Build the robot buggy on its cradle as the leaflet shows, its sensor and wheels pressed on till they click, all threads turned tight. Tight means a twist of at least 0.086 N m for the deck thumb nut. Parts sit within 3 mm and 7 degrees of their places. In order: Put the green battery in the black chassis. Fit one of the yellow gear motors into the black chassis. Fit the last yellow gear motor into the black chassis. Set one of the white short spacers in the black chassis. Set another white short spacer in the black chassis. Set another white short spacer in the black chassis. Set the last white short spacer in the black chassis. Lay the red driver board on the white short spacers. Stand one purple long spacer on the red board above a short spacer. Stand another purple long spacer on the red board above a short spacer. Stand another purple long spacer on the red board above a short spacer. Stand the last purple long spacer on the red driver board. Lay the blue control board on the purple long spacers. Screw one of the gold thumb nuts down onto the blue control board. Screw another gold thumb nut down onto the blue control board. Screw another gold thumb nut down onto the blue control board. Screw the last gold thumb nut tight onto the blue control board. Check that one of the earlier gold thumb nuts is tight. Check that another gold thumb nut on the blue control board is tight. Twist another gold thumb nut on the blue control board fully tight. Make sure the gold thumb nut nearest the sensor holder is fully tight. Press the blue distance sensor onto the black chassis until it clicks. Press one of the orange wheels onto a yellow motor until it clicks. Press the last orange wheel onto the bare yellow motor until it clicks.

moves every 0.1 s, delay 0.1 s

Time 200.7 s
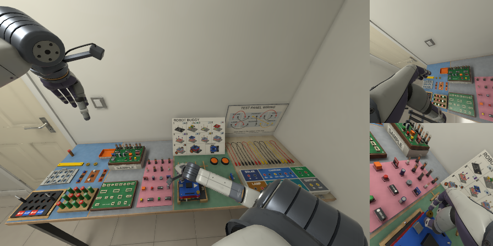C535 R495676353501600500438501578008t515530624i516563626m506544571r491540563l479539557e586623303 L418551339500600500562500421096t515512623i521394624m504394625r487393622l472396602e396534251

R501499500500452501500t500504500i500494500
R501499500499487501500i500496499
R500500500499524501500t499507498i501491497m500500499r499501499l500501499
R500500498500546501500t499512496i502487495m500500497r500500497l500500497
R501499499501555501500t501513496i502486495r500500497l501500497
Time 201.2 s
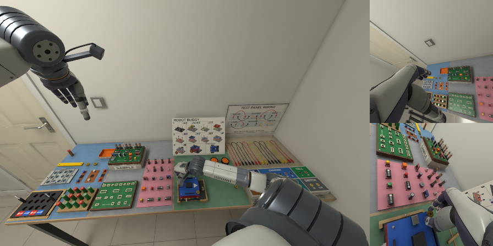C535 R495676353500600499435501576004t514533624i516560626m506544573r490540564l479539558e588621304 L418551339500600500562500421096t515512623i521394624m504394625r487393622l472396602e396534251

R501499499501558500500t503512496m500500497r500500497l501500497
R500499500500559500500m500500497r500500497l501501497
R500499499500545499500m500500497r500500497e450526478
R500499499501522499500
R500499499501505499500m500500497r500501497l500500498
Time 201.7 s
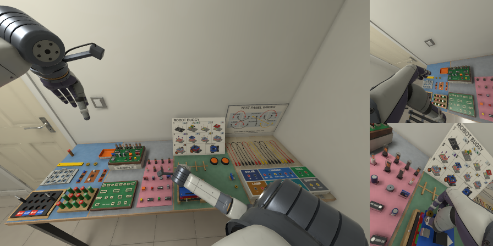C535 R495676353500600500510500599004t515533624i516560626m506544568r490540560l479540554e566638288 L418551339500600500562500421096t515512623i521394624m504394625r487393622l472396602e396534251

hold
hold
R500500500500523500500m500500497r499501498l500501498
R500500500499546500500
R499499499499558500500e429510491
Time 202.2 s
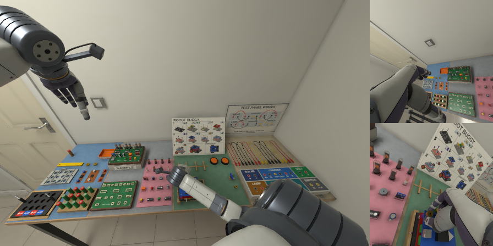C535 R495676353499600500540500592004t516533624i516559625m507545564r490541557l479541551e554641285 L418551339500600500562500421096t515512623i521394624m504394625r487393622l472396602e395534251

R499499499500551499500t500510497i501491497r500501500
R499499499500513499500t500503499i500497499
R500500500500470500500t501499500i500501500m500500501r500500501l500500501e535498503
R502499500500446500500t501496500i500502500r500499500
R502499499500441500500t500496500i499503500
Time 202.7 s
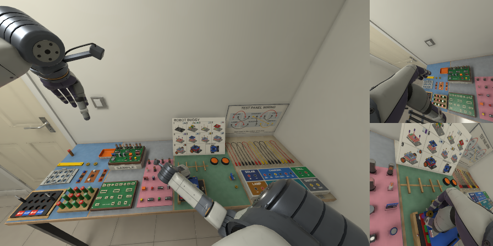C535 R495676353500600500543500590007t516531624i515562626m507544565r490541557l478541552e554641286 L418551339500600500562500421096t515512623i521394624m504394625r487393622l472396602e396534251

R500500499500439500500i500503500e574478520
R499500500500439501500t500499500i500503500m500500501r500500501l501499501
R499500500500439501500m500498504r500499504l500500502
R499499500500440501500t499505500i500494500m500499509r500499509l501498507
R500499499500442501500
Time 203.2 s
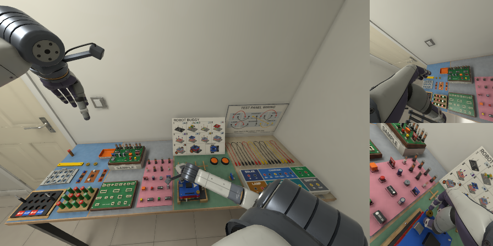C535 R494676353501600500442501582009t516530624i515564626m507543569r490540561l478540555e585625301 L418551339500600500562500421096t515512623i521394624m504394625r487393622l472396602e396534251

R501499500499447501500i501493499
R501499501499476501500t499504500i500498499
R500499500500514501500t499500500i501495499
R499500497500541501500t500506498i501492498r500500499
R500499499501553501500t503511496i502487496m500500497r500500497l500501498
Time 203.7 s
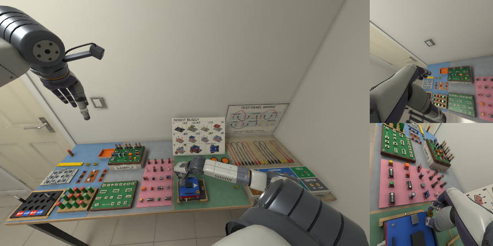C536 R494676353500600500430501572005t513532624i516560626m507544574r490540566l479539559e588620305 L418551339500600500562500421096t515512623i521394624m504394625r487393622l472396602e396534251

R501499500501558500500t504514496i503485495l501500497e455548456
R501500501500560500500t503513496m500500497r500500497l501500497
R500499501500559500500i502485495m500500497r500500497l501500497
R499499500500559499500t502512496m500500497r500500497
R499499500500560499500m500500497r500500497l500500498e426517486
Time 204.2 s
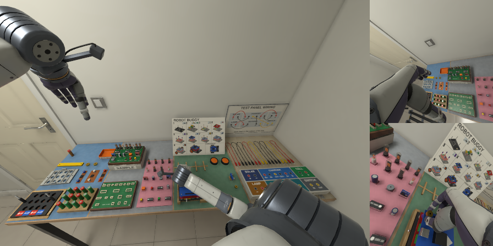C535 R495676353499600499526501597004t515533624i516559626m507544569r490540561l480539555e560640286 L418551339500600500562500421096t515512623i521394624m504394625r487393622l472396602e396534251

R499499500500560499500t503513496m500500497r500500497l500500498
R499499499500542499500t501508498i501492498m500500499r500500499l500500499
R499499499500500499500t500502500i500499500m500500501r500500501l500500501e500500502
R501500500500461499500t500498500i500502500m500500502e547497506
R502500500500444500500t500496500i500503500
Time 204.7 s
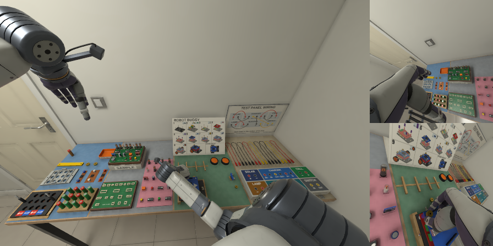C535 R495676353500600500555500584006t516532624i515561626m507544568r491540560l479539554e550642285 L418552339500600500562500421096t515512623i521394624m504394625r487393622l472396602e396534251

R501500500500440500500t499496499i500504499
R500499500500440501500e571475523
R499499500500440501500t499500500i500503500m500500501r500500502l501500502
R499499500500440501500t500500501m500500502l500500502
R499499500500440501500t500504501i500495500m499500505r500501505l500500505
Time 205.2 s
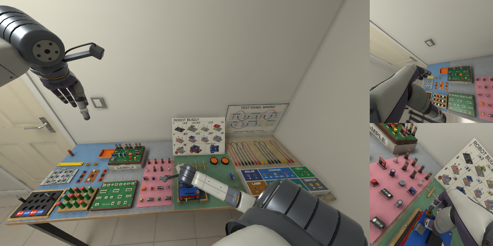C535 R495676353501600500454500589011t515529624i515566626m507544570r491540562l479539556e583628298 L418551339500600500562500421096t515512623i521394624m504394625r487393622l472396602e396534251

R499499500500444501500t500504500i500493499
R501499502500454501500t500505500i500493500
R501499502500489501500t500505500i500499500
R500500501499528501500t500504500i500499499e490527473
R499500499499551501500t500503499i501493498
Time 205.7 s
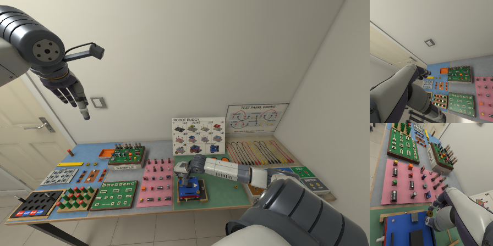C536 R495676353501600500423501564005t514533625i515562626m506544574r491541566l479539560e590617307 L418551339500600500562500421096t515512623i521394624m504394625r487393622l472396602e396534251

R500500500500558501500t503508497i502488497m500500498r500500498l500500498
R500500501501560500500t504512496i503483495m500500497r500500497
R500499501501561499500t503513496m500500497l501500497
R500499501500560499500i502486495m500500497r499500497e430530473
R500499500500559499500m500500497r499500497l501501497
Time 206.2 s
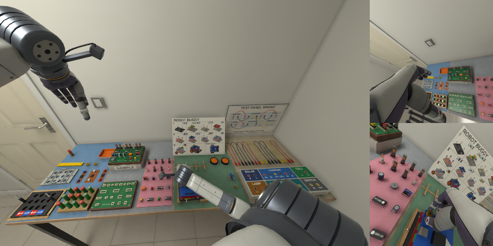C535 R495676353499600499515501599004t515533624i516560626m506544571r490540562l479539557e563640286 L418551339500600500562500421096t515512623i521394624m504394625r487393622l472396602e396534251

R500499500500560499500m500500497r500500497
R499499500500557499500t501511497i501489497e432503498
R499499499500522499500t500505499i500495499m501500500r500500501l500499500
R499499500500478499500t500499500i500501500m500500502l500499501
R502500500500449500500t500497500i500502499
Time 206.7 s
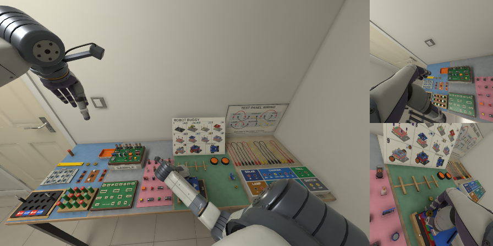C535 R495676353500600500562500578005t515533625i515561626m507544569r490540561l479539555e546642283 L418552339500600500562500421096t515512623i521394624m504394625r487393622l472396602e397534251

R502500500500441500500t500495500i500504500l500500501e571489511
R500499500501440500500i500504500
R499500500500439501500e572470528
R498500500500440501500m500500502r500500502l501500502
R499500500500440501500t500505500i500495500m500499504r500500505l500500504
